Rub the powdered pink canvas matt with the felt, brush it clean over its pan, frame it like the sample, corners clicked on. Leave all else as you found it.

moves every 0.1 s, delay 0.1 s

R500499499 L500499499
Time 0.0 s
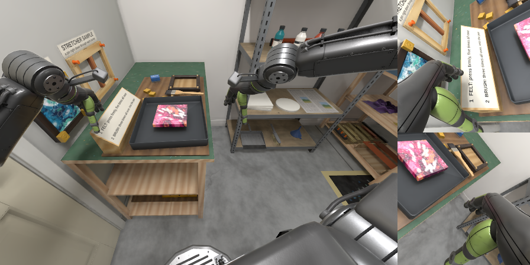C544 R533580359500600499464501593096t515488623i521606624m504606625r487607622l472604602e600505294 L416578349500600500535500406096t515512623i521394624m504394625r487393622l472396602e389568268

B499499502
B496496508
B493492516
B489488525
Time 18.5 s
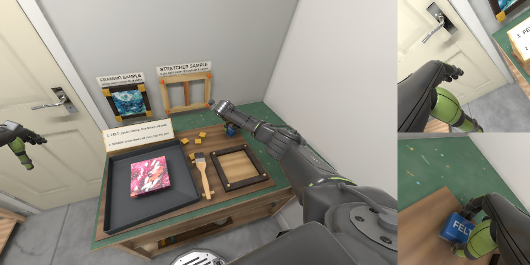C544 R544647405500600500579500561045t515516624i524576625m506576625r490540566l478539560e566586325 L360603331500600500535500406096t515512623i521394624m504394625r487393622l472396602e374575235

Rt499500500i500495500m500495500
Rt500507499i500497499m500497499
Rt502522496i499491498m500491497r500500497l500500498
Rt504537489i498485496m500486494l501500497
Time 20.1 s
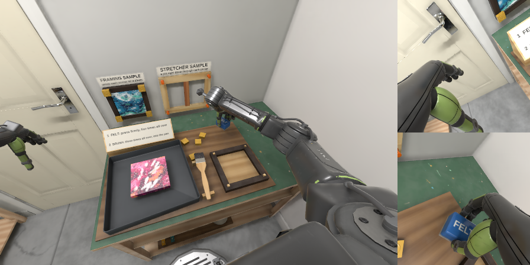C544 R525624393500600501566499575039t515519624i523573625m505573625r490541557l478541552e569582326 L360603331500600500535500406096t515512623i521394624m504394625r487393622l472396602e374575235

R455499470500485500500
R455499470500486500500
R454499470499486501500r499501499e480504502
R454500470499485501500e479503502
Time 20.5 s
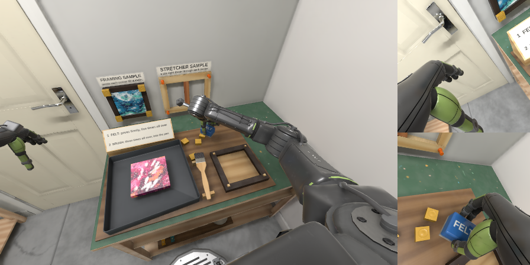C544 R502624378500600500545500589039t515519624i523573625m505573625r490542556l478542551e562585326 L360603331500600500535500406096t515512623i521394624m504394625r487393622l472396602e374575235

R455499470500485500500e478504501
R455499470500486500500e474504501
R455499470500486500500e473503500
R455500470500485500500e471503499
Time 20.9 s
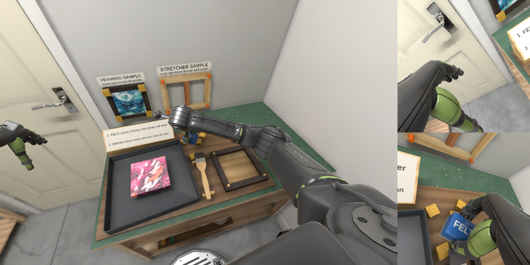C544 R482624365501600500524500597039t515519624i523573625m505573625r490543556l478542551e552586326 L360603331500600500535500406096t515512623i521394624m504394625r487393622l472396602e374575235

R455499470500485501500e470502498
R456499470499486501500e469501497
R456499470499486501500e468500496
R455500470500486500500
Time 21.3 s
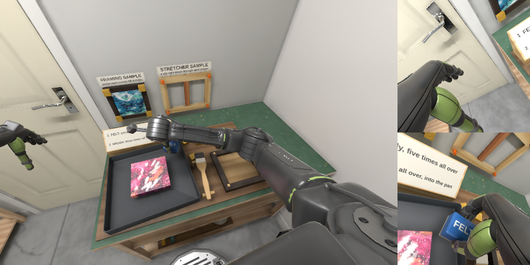C544 R464624353500600500505500600039t515519624i523573625m505573625r490543556l478542551e538587325 L360603331500600500535500406096t515512623i521394624m504394625r487393622l472396602e374575235

R457501472500486500500
R461504474500487501500
R476514483500492501500
R492523493
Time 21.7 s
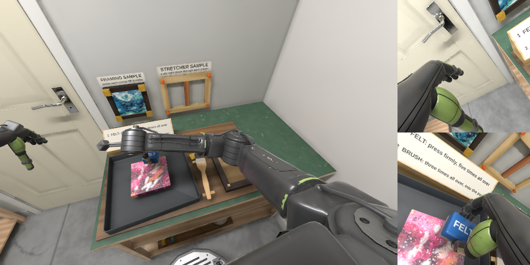C544 R446626341500600500485500599039t515519624i523573625m505573625r490543556l478542551e527588321 L360603332500600500535500406096t515512623i521394624m504394625r487393622l472396602e375575235

R500521499
R502513499e501503498
R502506499
hold
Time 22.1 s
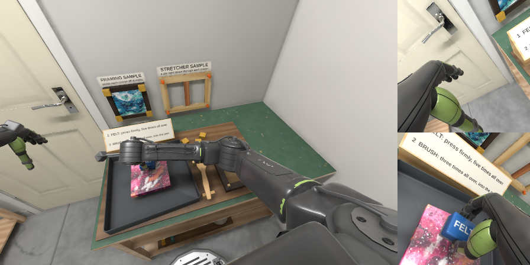C544 R445633341500600500484500599039t515519624i523573625m505573625r490543556l478542551e527590320 L360603332500600500535500406096t515512623i521394624m504394625r487393622l472396602e374575235

hold
hold
R503504498
R505504491500499500500
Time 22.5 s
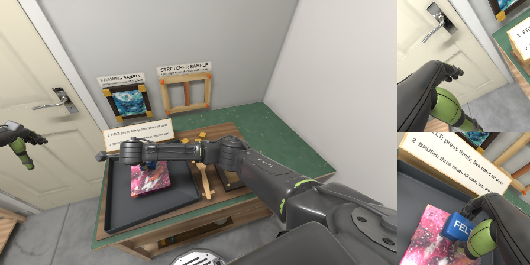C544 R445633340499600500484500599038t515519624i523573625m505573625r490543556l478542551e527591321 L360603332500600500535500406096t515512623i521394624m504394625r487393622l472396602e374575235

R508505481
R512505469
R516505461
R522506458
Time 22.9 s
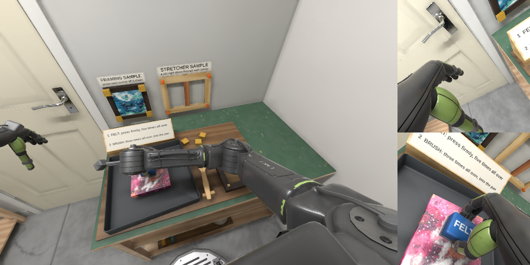C544 R448633329499600500483499599038t515519624i523573625m505573625r490543556l478542551e530594319 L360603332500600500535500406096t515512623i521394624m504394625r487393622l472396602e375575235

R528506462
R535506480
R536505500500500498500
R520505522
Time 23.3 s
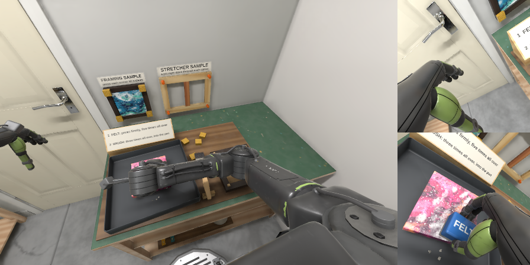C544 R461634321499600501483499599038t515519624i523573625m505573625r490543556l478542551e539598319 L360603332500600500535500406096t515512623i521394624m504394625r487393622l472396602e375575236

R502506539
R493505545t502538486m500482494r500501500
R490505544499500499500
R490505545
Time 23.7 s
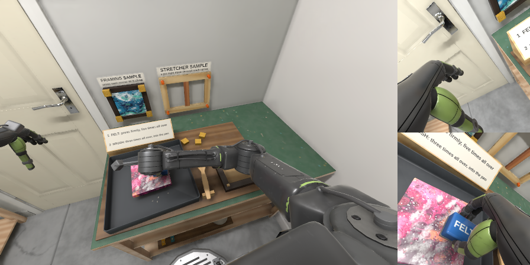C544 R457634341500600500482500598039t513519624i523572625m506573625r490543556l478542551e539595322 L360603332500600500535500406096t515512623i521394624m504394625r487393622l472396602e374575236

R490505542
R483505520
R475505496t506539487
R466504485
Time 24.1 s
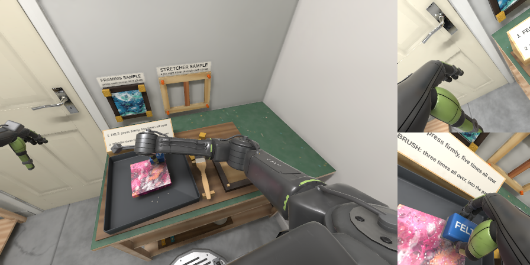C544 R447634347500600500483500598038t510519623i523572625m506574625r490543556l478542551e531592321 L360603332500600500535500406096t515512623i521394624m504394625r487393622l472396602e374575235

R462505484
R463505488t509538487
R471505490
R489505477
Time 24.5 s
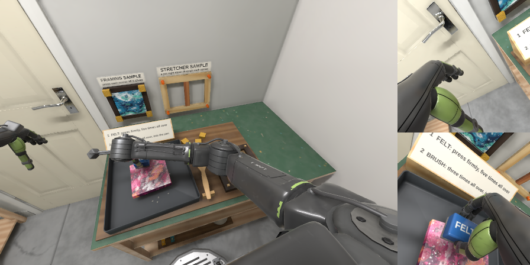C544 R434634343500600500483500598038t511519624i523572625m506573625r490543556l478542551e516590316 L360603332500600500535500406096t515512623i521394624m504394625r487393622l472396602e375575235

R505505461
R514506455
R517506454
R516506453
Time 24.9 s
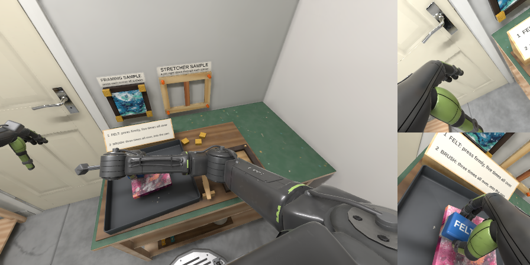C544 R437633326499600501483499598039t515519624i523573625m506573625r490543556l478542551e518596313 L360603332500600500535500406096t515512623i521394624m504394625r487393622l472396602e374575235

R516506456
R525506478
R534506506t506538487i498480494
R528506529
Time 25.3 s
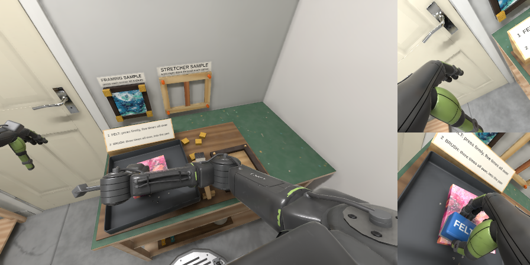C544 R447633319499600501482499598038t517519624i523572625m506572625r490543556l478542551e525601313 L360603332500600500535500406096t515512623i521394624m504394625r487393622l472396602e375575236

R515506538
R507506527
hold
hold
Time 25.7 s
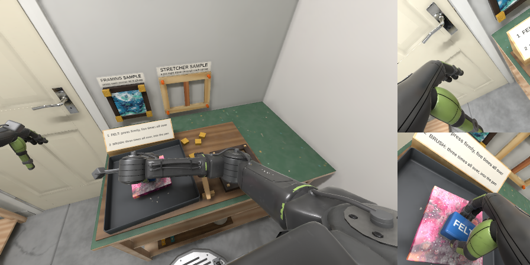C544 R449634328499600500482500598038t518518624i523572625m506572625r490543556l478542551e529599316 L360603332500600500535500406096t515512623i521394624m504394625r487393622l472396602e374575236

hold
R502506503t502539487m500484495
R497505516500495499500
R490505531500491499500
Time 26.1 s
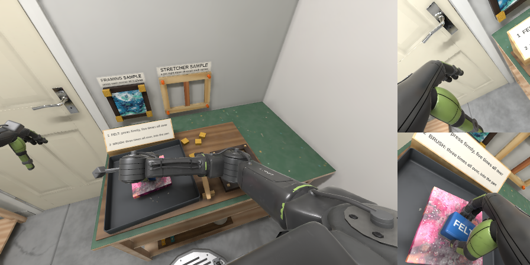C544 R447633331500600500479500598038t517518624i523572625m506572625r490543556l478542551e529598317 L360603332500600500535500406096t515512623i521394624m504394625r487393622l472396602e374575236

R482505537500494500500
R476505533
R471506515
R471505495
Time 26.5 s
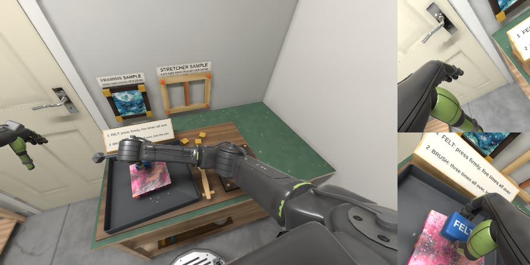C544 R435633342500600500474500597038t515519624i523572625m506572625r490543556l478542551e521593316 L360603332500600500535500406096t515512623i521394624m504394625r487393622l472396602e374575235

R488505474500500500500
R507505459
R518506455
R521506456
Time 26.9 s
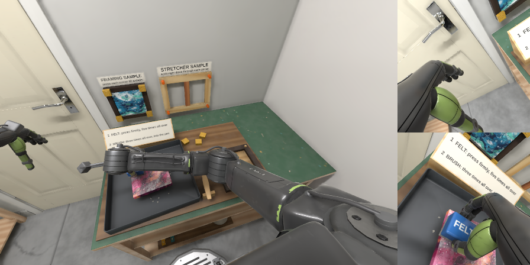C544 R437633327499600501474499597038t515519624i524573625m506573625r490543556l478542551e520597313 L360603332500600500535500406096t515512623i521394624m504394625r487393622l472396602e375575235

R520506456
R520506458
R524506480499500498500
R531506504
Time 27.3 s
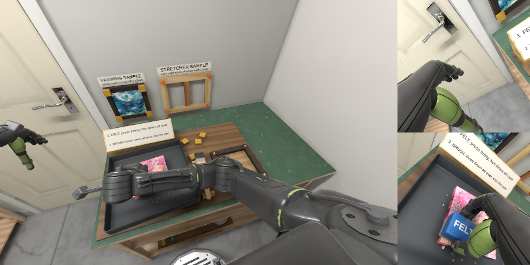C544 R445633315499600501474499596039t516519624i524572625m506572625r490543556l478542551e524603311 L360603332500600500535500406096t515512623i521394624m504394625r487393622l472396602e375575236

R539506517t502538487i498480495m499482494
R543506518
R542506513
R535506510
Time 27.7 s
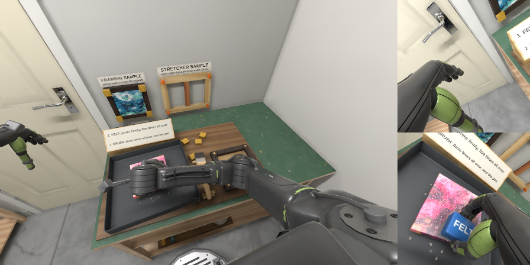C544 R459633321499600500474499596039t516519624i524572625m506572625r490543556l478542551e540605314 L360603332500600500535500406096t515512623i521394624m504394625r487393622l472396602e374575236

R515506522
R497506537
R488506544
R486505542
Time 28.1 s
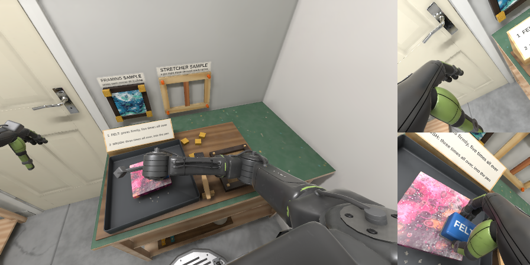C544 R458634337500600500474500596038t515518624i524572625m506572625r490543556l478542551e541602317 L360603332500600500535500406096t515512623i521394624m504394625r487393622l472396602e374575236

R487505543
R486505540
R479505517
R473506489500500501500
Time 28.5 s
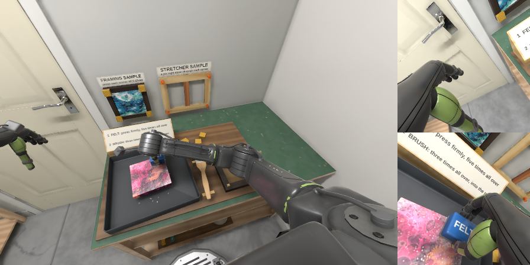C544 R449634348500600500474500596038t513519624i524572625m506573625r490543556l478542551e534597318 L360603332500600500535500406096t515512623i521394624m504394625r487393622l472396602e374575235

R482505468500496501500
R497505457500492500500
R510506454500487499500
R518506457499484499500
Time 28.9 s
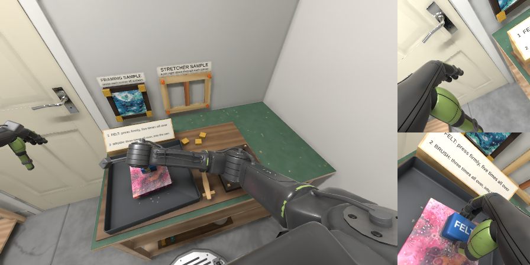C544 R447633333499600501463499593038t513519624i524572625m506573625r490543556l478542551e533601315 L360603332500600500535500406096t515512623i521394624m504394625r487393622l472396602e375575235

R526506461499486499500
R532506466499489499500
R538506483
R538506504
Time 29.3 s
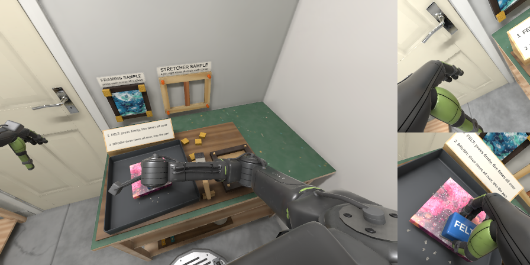C544 R459633321499600501449499586038t514519624i524572625m506573625r490543556l478542551e546605314 L360603332500600500535500406096t515512623i521394624m504394625r487393622l472396602e375575236

R519506524t505538487
R496506537499500499500
R486506542
R484506542
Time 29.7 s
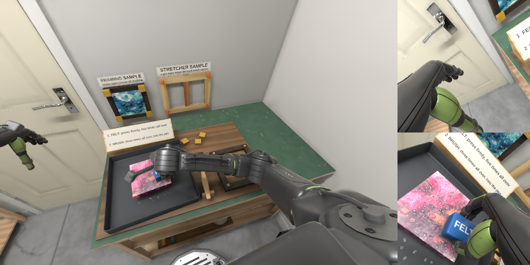C544 R458634337499600500448499585038t515519624i524572625m506572625r490543556l478542551e548602317 L360603332500600500535500406096t515512623i521394624m504394625r487393622l472396602e374575236

R484505542
R483505539
R481506517
R478505495
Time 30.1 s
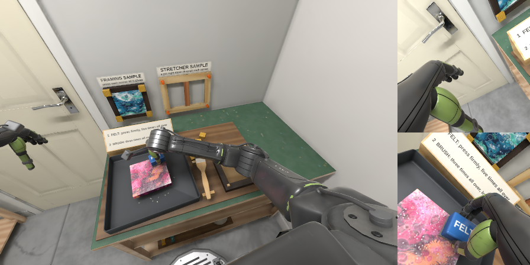C544 R449634348500600500448500586038t514519624i524572625m506573625r490543556l478542551e540598319 L360603332500600500535500406096t515512623i521394624m504394625r487393622l472396602e374575235

R471505483
R464505481
R463506484
R469506486
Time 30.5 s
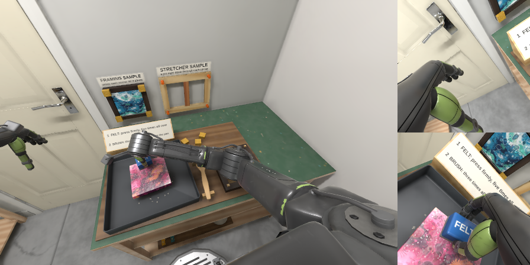C544 R435633342500600501448500586038t513519624i524572625m506573625r490543556l478542551e525597316 L360603332500600500535500406096t515512623i521394624m504394625r487393622l472396602e374575235

R490505475499500500500t507538487
R511505462
R522506458
R523506457
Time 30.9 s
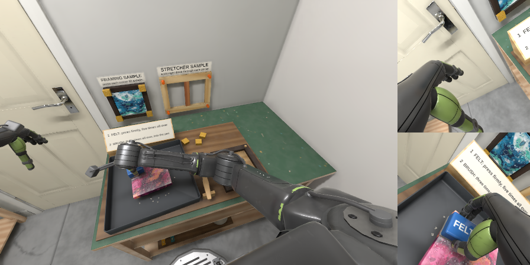C544 R437633327499600500448499585038t516519624i524573625m506573625r490543556l478542551e526602312 L360603332500600500535500406096t515512623i521394624m504394625r487393622l472396602e375575235

R522506456
R523506459
R528506482
R531506508500500498500
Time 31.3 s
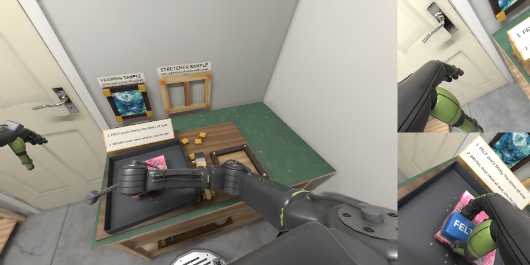C544 R445633315498600500448499585039t517519624i524572625m506572625r490543556l478542551e532608309 L360603332500600500535500406096t515512623i521394624m504394625r487393622l472396602e375575236

R522506529
R510506538
R504506527
R503506511499501499500t501539487
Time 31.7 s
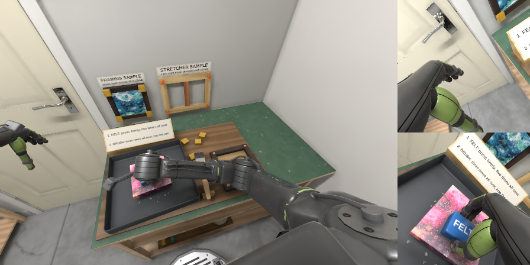C544 R449633327499600500448499585038t518518624i524572625m506572625r490543556l478542551e537606313 L360603332500600500535500406096t515512623i521394624m504394625r487393622l472396602e374575236

hold
hold
R502506503
R496506517
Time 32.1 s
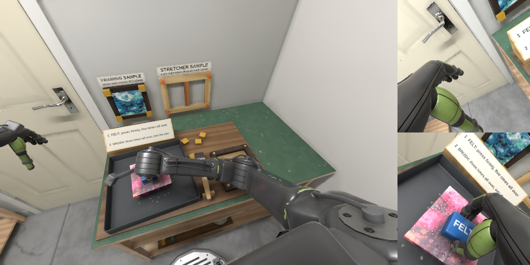C544 R449633328499600500448500586038t517518624i523572625m505572625r490543556l478542551e537605313 L360603332500600500535500406096t515512623i521394624m504394625r487393622l472396602e374575236

R488506532
R480506538
R474506534
R468506515
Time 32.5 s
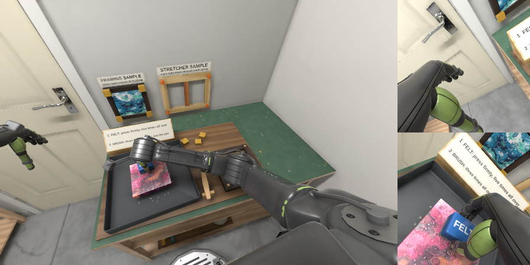C544 R440633342500600500448500586038t516518624i523572625m505572625r490543556l478542551e529600315 L360603332500600500535500406096t515512623i521394624m504394625r487393622l472396602e374575236

R468506493
R487505473
R510505461
R521505457
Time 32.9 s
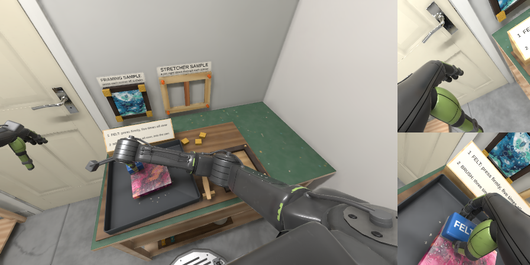C544 R434633333500600501448499586038t514519624i523572625m506573625r490543556l478542551e523601311 L360603332500600500535500406096t515512623i521394624m504394625r487393622l472396602e375575235

R523506457
R523506456
R524506459
R525506481
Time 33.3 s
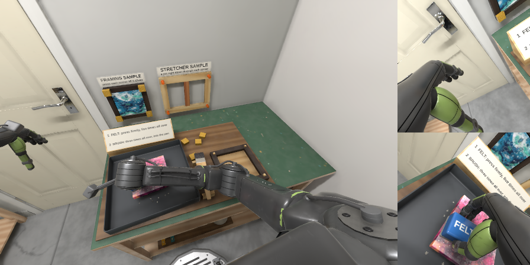C544 R442633316498600501448499586038t514519624i524572625m506573625r490543556l478542551e529609307 L360603332500600500535500406096t515512623i521394624m504394625r487393622l472396602e374575235

R528506504
R536506516
R542506517
R543506513
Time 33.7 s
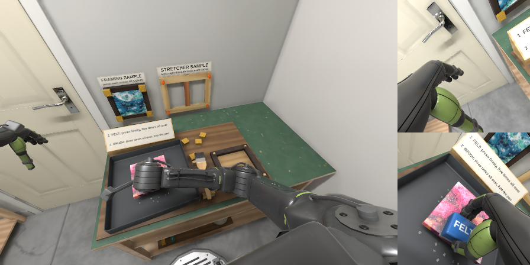C544 R455633320498600500448499586038t515519624i524572625m506572625r490543556l478542551e542610309 L360603332500600500535500406096t515512623i521394624m504394625r487393622l472396602e375575236

R538506512
R516506522
R494506535
R485506542
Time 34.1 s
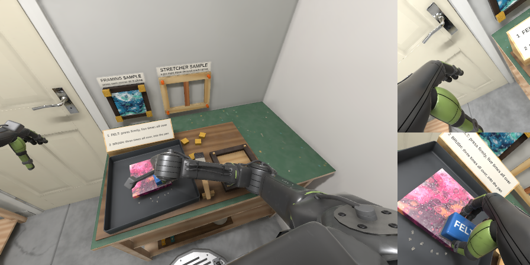C544 R460633330499600500448499586039t515518624i524572625m506572625r490543556l478542551e548609312 L360603332500600500535500406096t515512623i521394624m504394625r487393622l472396602e374575236

R485506543
R485506543
R483506539
R478506516
